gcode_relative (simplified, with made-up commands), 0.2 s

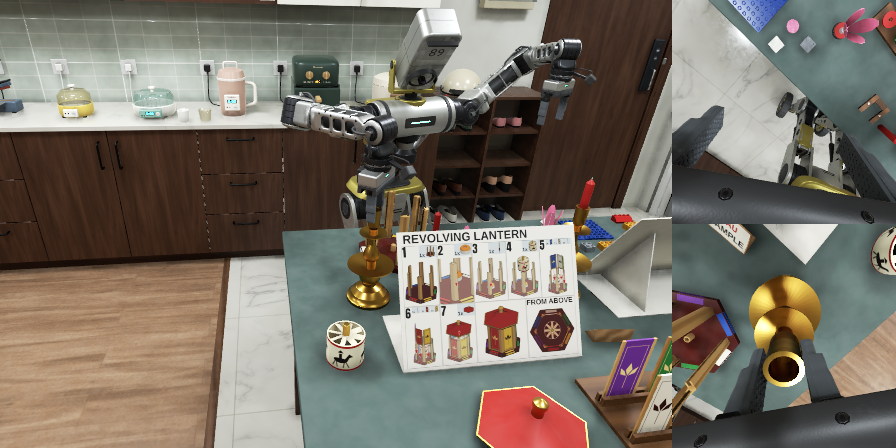R 478 -371 247, -1 1 -100, 59 -81 -1, 32. L 303 365 373, 0 0 -100, 25 -97 0, 110. Base. Camera 1336 -893 746, -79 39 -47, 42 90 3

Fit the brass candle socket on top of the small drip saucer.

T1 G91 G1 X-0.1 Y0.0 Z0.0 A0.0 B-0.4 C-1.6 S0.0
